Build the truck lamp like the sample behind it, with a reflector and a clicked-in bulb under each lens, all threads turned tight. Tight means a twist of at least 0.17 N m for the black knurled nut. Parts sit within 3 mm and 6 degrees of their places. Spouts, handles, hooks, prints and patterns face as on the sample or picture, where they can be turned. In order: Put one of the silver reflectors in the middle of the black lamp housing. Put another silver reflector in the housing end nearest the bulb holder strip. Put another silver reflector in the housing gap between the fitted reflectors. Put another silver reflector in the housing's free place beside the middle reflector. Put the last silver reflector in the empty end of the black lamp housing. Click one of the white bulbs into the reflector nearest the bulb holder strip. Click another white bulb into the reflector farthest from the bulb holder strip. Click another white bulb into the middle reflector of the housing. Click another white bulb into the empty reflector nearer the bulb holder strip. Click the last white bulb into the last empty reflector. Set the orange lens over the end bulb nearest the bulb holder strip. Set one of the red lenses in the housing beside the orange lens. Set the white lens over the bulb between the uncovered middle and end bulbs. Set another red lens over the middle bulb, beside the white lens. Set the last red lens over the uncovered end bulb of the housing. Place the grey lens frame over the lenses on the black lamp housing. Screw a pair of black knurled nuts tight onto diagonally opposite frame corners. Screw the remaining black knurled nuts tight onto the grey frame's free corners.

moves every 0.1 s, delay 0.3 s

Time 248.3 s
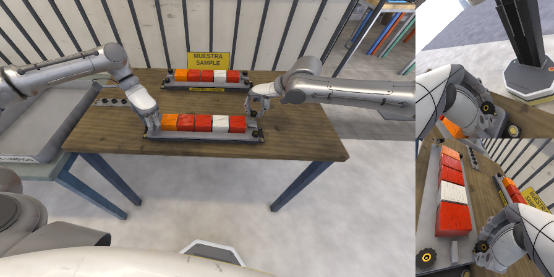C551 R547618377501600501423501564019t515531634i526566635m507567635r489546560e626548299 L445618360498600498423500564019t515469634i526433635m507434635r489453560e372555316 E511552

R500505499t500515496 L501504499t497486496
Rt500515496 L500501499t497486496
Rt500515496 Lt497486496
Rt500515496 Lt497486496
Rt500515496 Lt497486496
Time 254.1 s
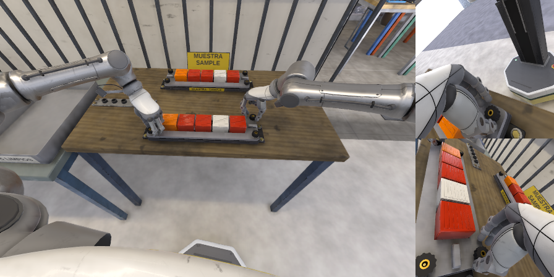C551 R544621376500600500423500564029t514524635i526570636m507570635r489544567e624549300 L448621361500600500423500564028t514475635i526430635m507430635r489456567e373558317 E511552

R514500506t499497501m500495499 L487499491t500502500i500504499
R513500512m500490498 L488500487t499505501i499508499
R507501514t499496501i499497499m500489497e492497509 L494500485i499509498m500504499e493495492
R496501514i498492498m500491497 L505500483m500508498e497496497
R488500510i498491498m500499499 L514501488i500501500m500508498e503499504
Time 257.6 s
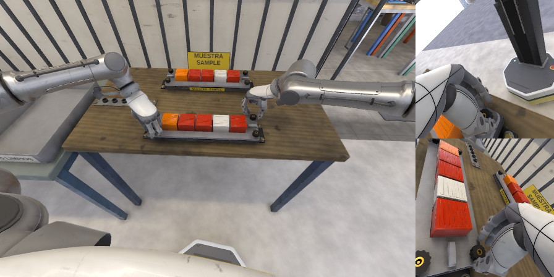C551 R546621380501600500423501564034t513520636i525570635m506570635r489543570e624549302 L446621358499600500422499563031t514477635i525430636m506431635r489456570e371556315 E511552

R497500498t504520496 L509499505t503484497
R494500492t504521496 L512499510t503482497
R496500487t504523495 L509499513t504481497
R506499484t504524495 L499499515t504480496
R513498488t504520495e511495489 L489499509t503482496
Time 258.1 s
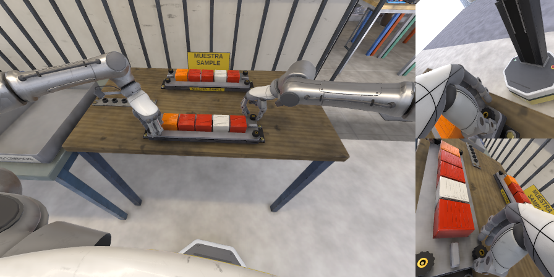C551 R545621378501600500423501564032t514522635i525570635m506570635r489543570e624549301 L447621360499600500422499563031t514477635i525430636m507430636r489456570e372557317 E511552

R513498497t501507498r500500502 L486498499t502489497
R513499505t499497501i500498500m500491498r500500501 L486498490t501496499i500503499
R513500511t498496501i500497499m499486496r500501498 L486500485t500499499i500507498
R510500515t498498501i499495499m499484495r500500497 L493500483t500500499i500510497
R500500517t499500500m499490497r500500497 L503501479t500501500i500510498m502503499
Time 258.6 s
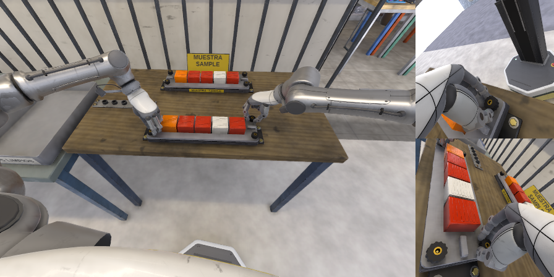C551 R548623375499600500422500563018t517540632i526571635m507578637r489543571e627549297 L444623362501600500423500563018t517460633i525423637m506430636r489456570e371558316 E511552

R490499511t499499500m500499500r500500497 L510501481t500501500m503504498
R485498499t500501500r500500497 L514499494t500498500i500499501
R486499491t500500501i500503501m500505502r500500504 L515500505i500497501
R486500485t501504500 L515500511t502489498m500499500
R491500481t502509499r500500505 L511500515t502487498
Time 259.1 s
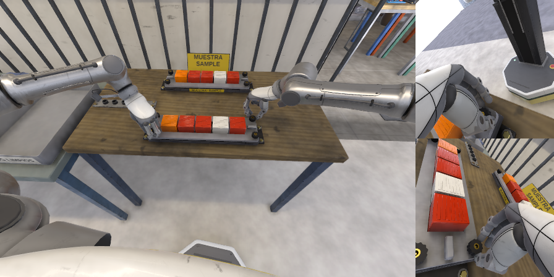C551 R547623381501600500423500564023t515527635i525566635m506566634r489544566e623550301 L445623357499600500423499563027t514475635i526433635m507431635r489456570e370557314 E511552

R504500481t503514498 L500499515t503484497
R514499487t502513497 L490499510t503486497
R516499497t501506499 L486498499
R514500506t500499500e499495502 L486499491t499503501
R513501511t499496501m500491498 L487500486t499505501i500508498e491496491
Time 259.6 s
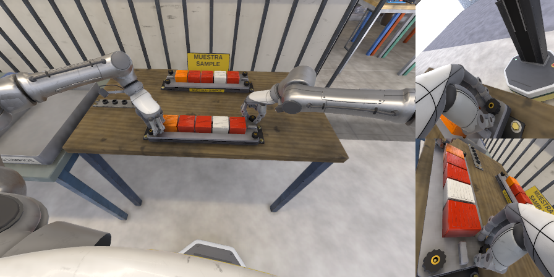C551 R546623374500600500423500563023t516533634i525570636m507575637r489544571e627550297 L446623363500600500423500564018t517463633i526426636m507430635r489456570e373559317 E511552

R509501514m499489497 L493501484t499506502i499509498e493494493
R500500518i498497499m500489496 L503501481t499504501i499508498m501504500
R490501513 L513501486i499502500m501507499
R486499501i499496499m500501500 L516499498t500501500i500498501m500503500
R488499491i500499500m500504502 L515499506m501500500
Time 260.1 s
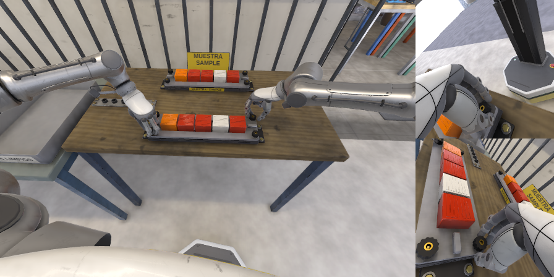C551 R549622380500600500423500563023t515531634i526572636m507568635r489544571e625547300 L443621358500600500423500563021t516468634i525432635m507428635r489456570e369555314 E511552

R488500485t501508499i500501500 L515499512t501493499m500499500
R493500485t502512498 L511499512t502490499
R506500493t503516497i500501500 L498499505t502487498
R512500498t503515497 L488499498t502487498
R508499499t502512497 Lt502489498
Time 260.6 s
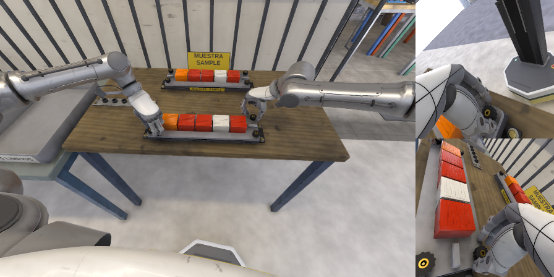C551 R544622377500600500423500563032t514522636i525570635m507570635r489544571e624548300 L448621360500600500423500563030t514476635i525430636m507430635r489456570e372557317 E511552

Rt502509498 Lt502491498
Rt501507499 L500500498
Rt501506499
Rt500499500i500497500m500496499 Lt500498500i500504500m500503500r500500501
Rt500498500i500495500m500497499 Lt500499500i500506500m500505500
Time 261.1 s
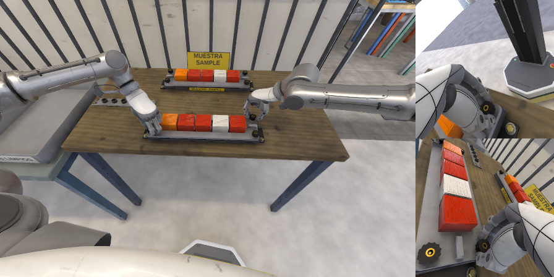C551 R548622377500600500423500564022t516533634i525571635m507571636r489544571e625548299 L445621360500600500423500564022t515468634i525430636m507430635r489456570e371557315 E511552

Rt500504499i500498499 Lt500499500i500502500m500505500
Rt502521494i499493498m499492497r500500498 Lt501486497i499506498m500505498r500500499
Rt504535487i498487495m499485494r500500497 Lt503471490i498513495m499510495r500500497
Rt505538483i497483494m499483492r500500497 Lt505459481i497519492m499516491
R500498499500504500500t505537483i497482494m499482492r500500497 L500499498500504500500t505460482r500500497
R500498500500511500500t504537483r500500497 L501499498500511500500t505460482i497519493m499517492r500500497
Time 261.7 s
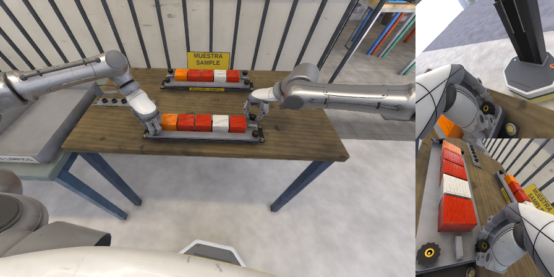C551 R548622377500600500423500564019t516534634i526569635m507569635r489544570e625548299 L445621360500600500423500564019t515468635i526433636m507433635r489456570e371557315 E511552

R500498500501518500500t504537483i497482493r500500497 L501499498500517500500t505461482r500500497
R500498499501521500500t504538482r500500497 L501499498500520500500t505461482r500500497
R500498499501521500500t505538482r500501497 L501499498500521500500t505461482i496520492r500499497
R500498499500521500500t504538482r500501497 L501499497500522500500t505461482r500499497
R500498499500521501500t504538482r500501497 L501499497500522500500t504461482r500499497e516502515
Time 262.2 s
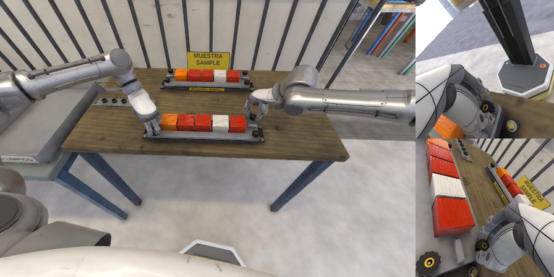C551 R548622377500600500438500578017t516534634i526568635m506568635r489544565e626551298 L445622360500600500437500578017t516467634i526433636m505434635r489456565e374559319 E511552

R500498500501521501500t504538482r500501498 L501499498500522501500t504461482r500499498
R500498500501522500500t504538482 L501499498500522501500t504461482
R500498500501522500500t504538482r500502499 L501499498500522500500t504461482r500499499
R500498500500518500500t504538482e491507507 L501499498500518500500t504461482
R500498500500511500500t504538482 L501499498500511500500t504462482
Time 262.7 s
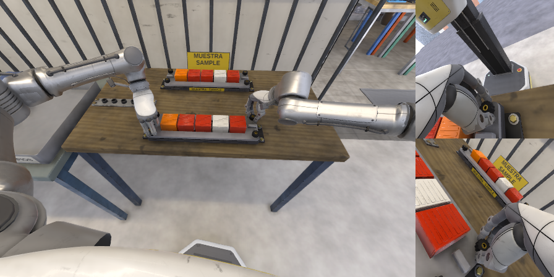C551 R547622377500600500469500595017t516534634i526567635m506567635r489545561e625559298 L445622360500600500469500595017t516467634i525433636m505435635r489454561e381560325 E511552

Rt504538482 Lt503462482i498522491
Rt504538482i497484494 Lt503462483
Rt504538482 Lt503462483
Rt504538482 L501499499500500500500t503462483
Rt504538482 Lt503462483i496521492
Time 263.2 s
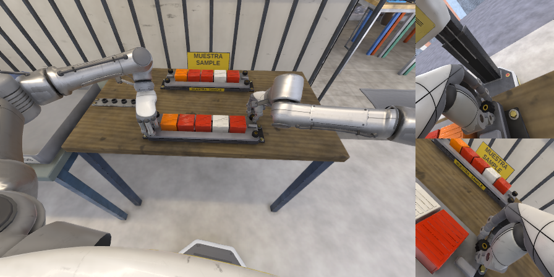C551 R547622377500600499485501599017t516534634i527566635m506568635r489547560e624561299 L445622360500600500484500599016t516466634i526433636m505435634r489454560e383561327 E511552

Rt504538482 Lt503462483m501515493
Rt504538482 Lt503462483
Rt504538482 Lt501474490i499515495m501510495
Rt505538481 Lt500494499i500504499m500503499
Rt505538481 Lt500501500i501500500m499500500
Rt505538482
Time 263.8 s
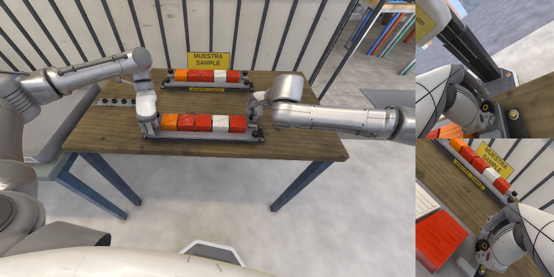C551 R547622377500600499485501599017t516534634i527566635m506568635r489547560e624561299 L445622361500600500483500599018t516467634i525432636m505434635r489454560e383561327 E511552

R501498500t505538482 Lt500500499i500499500m500499500
Rt505538482i495484494 L500499499t500500499m501498500
Rt505538482 Lt500501500i499498500m501497500
Rt505538482 Lt500501500m500497500
Rt505538482m500483492 Lt500501500
Rt505538482
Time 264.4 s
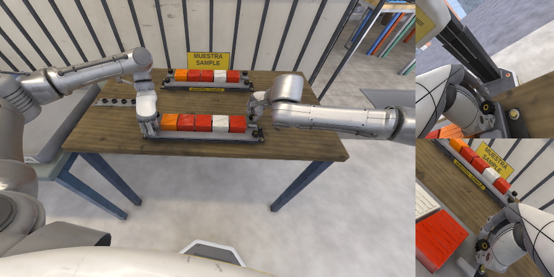C551 R547622377500600500485500599017t516534634i526567635m506568635r489547560e624561299 L445622361501600500484500599022t515470634i525429636m505432635r489454560e384561327 E511552

Rt505538482 Li501501499m501500500r500502504
Rt505538482 Lt500499500m502500500r500501506
Rt505538482 Lr500501506
Rt505538482 Lt500501500i500498500m501497500r500501506
Rt505538482 L500498498500501500500r500501505
Rt505538482 L500498497500499501500r500501504
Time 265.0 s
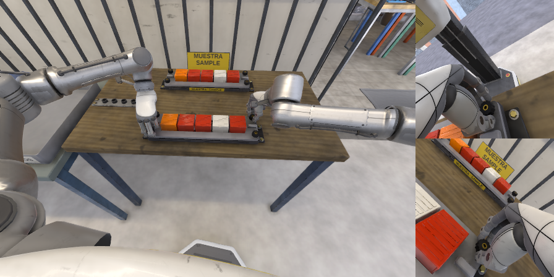C551 R547622377500600500485500599017t516534634i526567635m507568635r489547560e624561299 L445622361500600500484500599024t515470634i526429635m506430635r489455565e384561327 E511552

Rt505538482 L501498497500491501500
Rt505538482 L501499498500484500500
Rt505538482 L500499499500480500500
Rt505538482 L499499499500479500500
Rt505538482 L500499499500480500500
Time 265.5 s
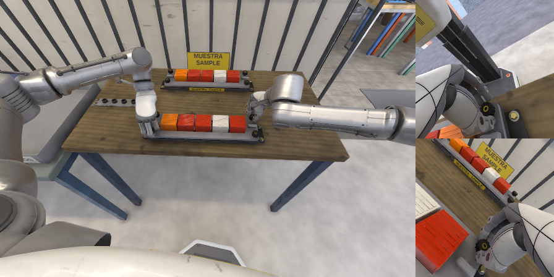C551 R547622377500600500485500599017t516534634i526567635m507568635r489547560e624561299 L445621360500600500477500597028t515472634i525428635m506428635r489457571e382560326 E511552

Rt505539482 L501499499500480499500
Rt505538482 L501500498500480499500
Rt505539482 L500499498500480500500
Rt505538482 L500499499500480500500
Rt505539482 L501499499501482500500e490494490
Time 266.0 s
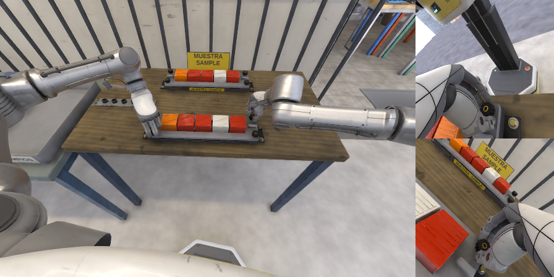C551 R547622377500600500485500599017t516534634i526567635m507568635r489547560e624561299 L445622360500600500443500582028t515472634i525428635m506428635r489457571e375559320 E511552

Rt505539482 L500499499501489500500
Rt505539482 L500499499
Rt505538482
Rt505539482
Rt505539482 Lt500498500i500502500m501502500
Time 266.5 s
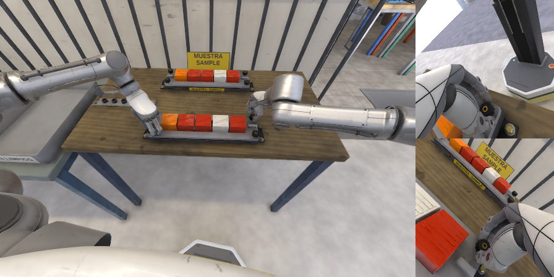C551 R547622377500600500485500599017t516534634i526567635m507569635r489547560e624561299 L445621360500600500423500564028t515472634i525428635m506428635r489457571e371557316 E511552

Rt505539482 Lt501496500i500505500m501504500
Rt505539482 Lm500504500
Rt505539482 Lt500501500i500505500m500505500
Rt505539482 Li500505500m499500500
Rt505539482 Lt500499500i500501500m500501500
Rt505539482 Lt502483496i499507498m500508497r500500498
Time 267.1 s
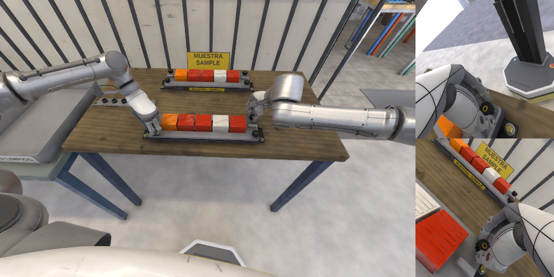C551 R547622377500600500485500599017t516534634i526567635m507568635r489547560e624561299 L445622360500600500423500564022t515470634i526432636m507431635r489457571e371557315 E511552

Rt505539482 Lt503471490i498513495m500514494r500500497
Rt505539482 L501499499500502500500t503473490r500500497
Rt505539482m499483493 L501499499500510500500t503473491i497514495m499514494r500500497
Rt505539482 L501498499500517500500t503473490i497514495r500500497
Rt505539481 L501498499500520500500t503469488i497516494m499516493r500500497
Rt505539481 L501499499500521500500t504465485i497518493m499517492r500500497
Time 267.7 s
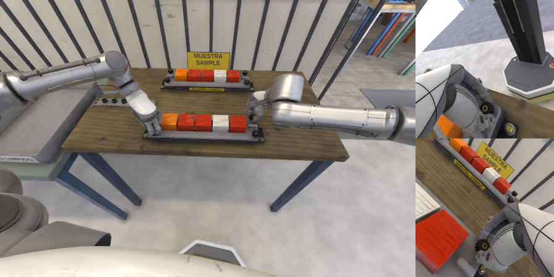C551 R547622377500600500485500599017t516534634i526567635m507568635r489547560e624561299 L445622360500600500424500566018t516468634i526435635m507433635r489457568e372557316 E511552

Rt505539481 L501499498500521500500t504463484i497520492m499518492r500499497
Rt505539481 L501499498500519500500t504463484r500499497
Rt505539481 L501499498500512501500t504463484m501516492
Rt505539481 Lt504463484m501517492r500499498
Rt505539481 Lt503464484
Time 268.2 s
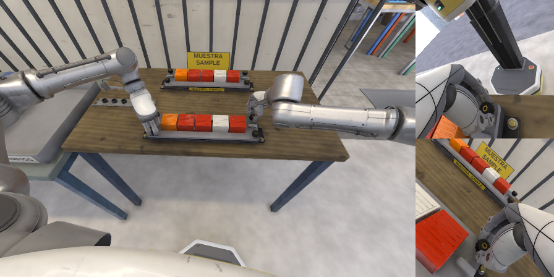C551 R547622377500600500485500599018t516534634i526567635m508569635r489547560e624561299 L445622360501600500451500587017t516468634i525434635m505434635r489456563e378560322 E511552

Rt505539481 Lt503464484r500499499
Rt503527490i498489497m499489496 Lt502475491i498513495m501511495
R501499500t501507498i499497499m500497499 Lt500494499i500503499m501503499
Rt500499500i500501500m500501500 L502500498t500501500i500499500m501500500r500501501
Lm500499500
Ri499501500m500501500 L501499499t500500499i500499500m500499500
R501499499t500501500i499501500m500501500 Lt500500499m500498500
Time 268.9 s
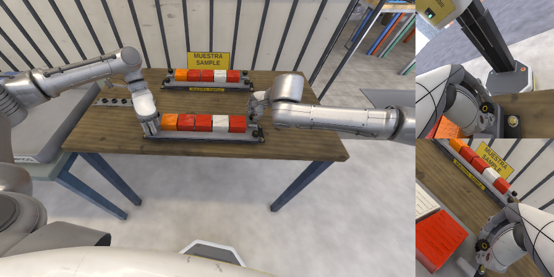C551 R547622377500600500485500599019t516532634i527567635m508569636r489547560e624561299 L445622360500600500456500590019t515468634i525434635m505434635r489454561e379560323 E511552

Rt500498499i500504500m500504500 Lt500502500i500496500m500496500
R501498499t499494499i500508500m500506500r500498504 L501498498t499505500i500492500m501492500r500501503
R501495499m499504500r500497507 L501495498m501494500r500501506
R500490498t499497500i500503500r500497507 L500490499t500502500i500497500r500501506
R500484498t500500501i500499500r500499506 L500484499r500500506
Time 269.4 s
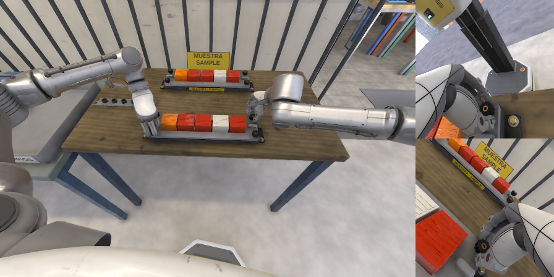C551 R548622377500600500486500599026t515530634i526571635m508572636r489547560e624561299 L445622360500600500457500590025t515471634i525430636m505430635r489455562e379560323 E511552

R501475498r500500504 L500475499t500499501m501500500e501485503
R502467498r500500503 L500466498e501482503
R503458497t500501500m500499500 L498458497t500499500r500500501e499480501
R506455495 L494455495
R513455491 L487455492
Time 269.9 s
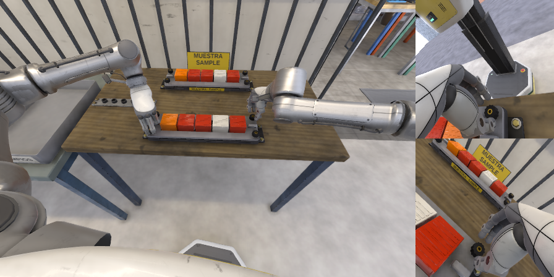C551 R548614377500600500486500599033t514526634i526575635m507575636r489544570e625555299 L445614360500600500457500590033t514474634i525425636m507425635r489456570e378554323 E511552

R520463486 L480463488
R525480482e519483479 L475480485
R524497483 L476497485
R517508489 L484508490
R509510495 L492511495
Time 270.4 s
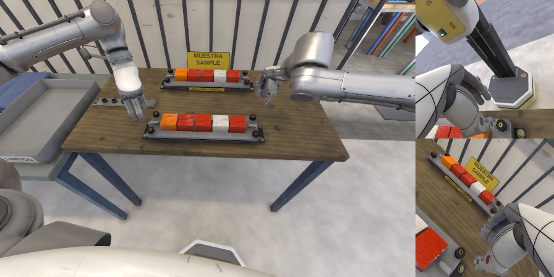C551 R554594373500600500486500599032t515526634i526575635m507575636r489544571e631542292 L438593357500600501457500590032t515473634i525425636m507425635r489456571e372544317 E511552

R503508498
hold
hold
hold
hold
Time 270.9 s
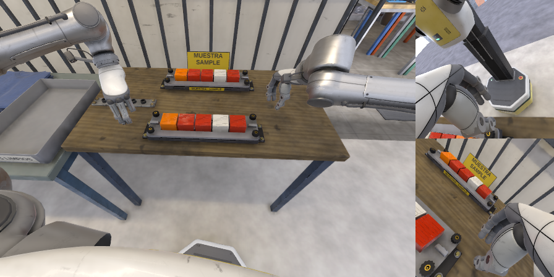C551 R560596369500600500486500599032t515526634i526575635m507575636r489544571e635543288 L432596353500600500457500590032t515473634i525425636m507425635r489456571e368544313 E511552

hold
hold
hold
hold
hold
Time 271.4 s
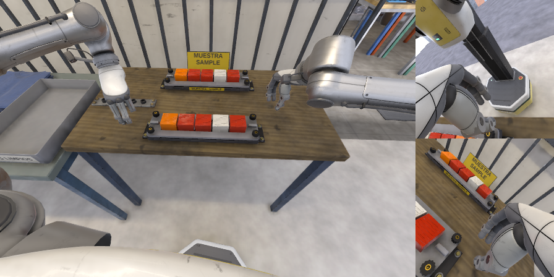C551 R560596369500600500486500599032t515526634i526575635m507575636r489544571e635543289 L432596353500600500457500590032t515473634i525425636m507425635r489456571e369544313 E511552

hold
hold
hold
hold
hold
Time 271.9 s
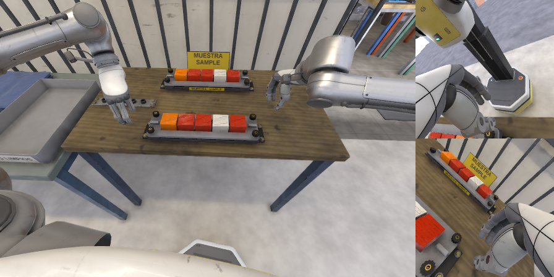C551 R560596369500600500486500599032t515526634i526575635m507575636r489544571e635543289 L432596353500600500457500590032t515473634i525425636m507425635r489456571e369544313 E511552

done
